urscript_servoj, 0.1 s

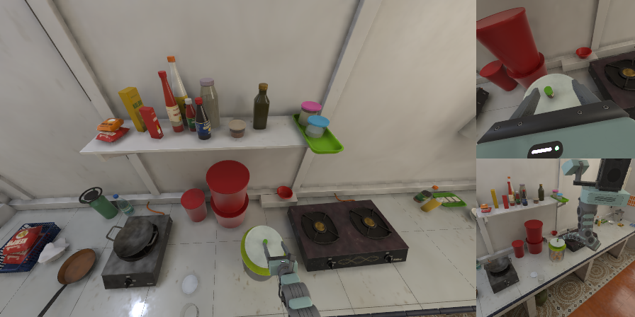R joints 71 -8 25 32 -139 12 5, 315 -388 411, 57 -58 -57, -71 -70 0, 77. Torso joints 599. Base. Camera 273 -64 1253, 47 -56 -68, -77 -64 0
servoj([1.2383, -0.1414, 0.4363, 0.5584, -2.4319, 0.2166, 0.0810])
rq_move(75)
set_torso([0.599])
set_base([0.000, 0.000, 0.0000])

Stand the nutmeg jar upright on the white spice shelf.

servoj([1.2387, -0.1414, 0.4356, 0.5583, -2.4343, 0.2167, 0.0810])
set_base([0.021, 0.018, -0.0336])
